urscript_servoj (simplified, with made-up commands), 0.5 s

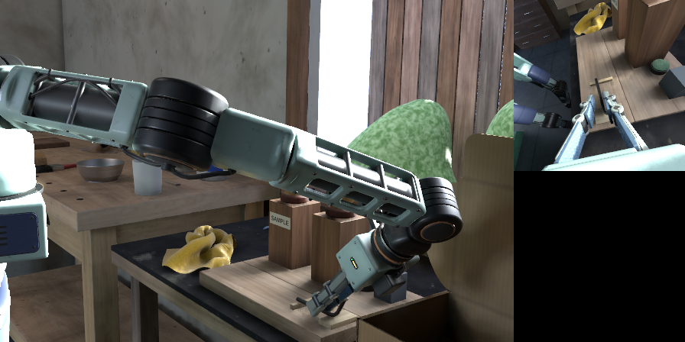R joints 60 92 66 60 145 -85 -115, 518 -144 859, -16 69 -70, 97 22 -1, 22. Torso joints 424. Base. Camera 37 -978 1260, 39 90 -19, 92 -39 1
servoj([1.0485, 1.5981, 1.1592, 1.0531, 2.5223, -1.4858, -2.0012])
rq_move(215)
set_torso([0.424])
set_base([0.000, 0.000, 0.0000])

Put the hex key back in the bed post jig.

servoj([1.0749, 1.5146, 1.1786, 1.1222, 2.5385, -1.4872, -1.8044])
rq_move(214)
set_torso([0.427])
